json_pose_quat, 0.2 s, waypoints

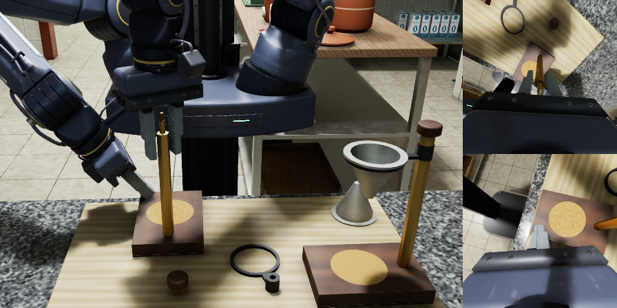R 391 -128 831, -19 55 -82, 94 33 0, 0. L 505 -85 966, -1 0 -100, 46 -89 0, 27. Base. Camera 1166 -36 1271, -90 7 -43, 7 100 1
{"right": {"position": [0.391, -0.128, 0.831], "rotation": [0.247, -0.550, -0.778, -0.177], "gripper": 0.000}, "left": {"position": [0.505, -0.085, 0.966], "rotation": [0.002, -0.972, -0.236, 0.003], "gripper": 0.027}, "base": [0.000, 0.000, 0.000]}

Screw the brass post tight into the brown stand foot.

{"right": {"position": [0.390, -0.128, 0.826], "rotation": [0.247, -0.551, -0.778, -0.174]}, "left": {"position": [0.505, -0.086, 0.966], "rotation": [0.000, -0.878, -0.479, -0.001]}}
